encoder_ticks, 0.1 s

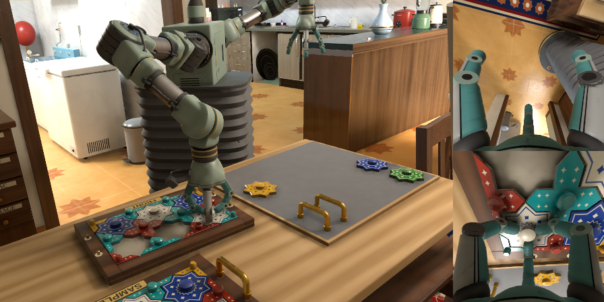R joints 47 110 -87 98 -96 60 47, 182 -659 24, 0 0 -100, -20 98 0, 29, tips 0 -24 131, 19 10 131, -18 10 131. L joints 118 50 -95 112 -109 122 -68, 420 242 299, 0 0 -100, 0 -100 0, 142, tips 0 82 147, 71 -41 147, -71 -41 147. Torso joints 341. Base. Camera 395 -1505 507, -18 92 -34, 98 17 -6
2588,3294,1062,3158,960,2734,2583,29,0,-24,131,19,10,131,-18,10,131,3389,2614,970,3324,808,3435,1269,142,0,82,147,71,-41,147,-71,-41,147,341,0,0,2048

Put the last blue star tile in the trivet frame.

2586,3300,1073,3162,959,2745,2578,31,0,-24,131,20,11,131,-20,11,131,3389,2614,970,3324,808,3435,1269,142,0,82,147,71,-41,147,-71,-41,147,341,0,0,2048
